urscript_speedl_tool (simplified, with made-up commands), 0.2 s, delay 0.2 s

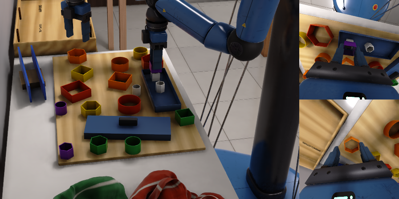R -241 728 1576, 0 100 0, 85 0 -52, 61. L 33 747 1417, 0 100 0, 19 0 -98, 34. Base. Camera 1550, 1 53 85, 100 -2 0

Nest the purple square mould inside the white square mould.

right: speedl(in_tool([0.000, 0.000, 0.000, 0.00, 0.00, 0.00]), a=5)
right: rq_move(88)
left: speedl(in_tool([-0.001, 0.000, 0.063, 0.00, 0.00, 0.00]), a=5)
left: rq_move(170)
set_base([0.000, 0.000, 0.00])
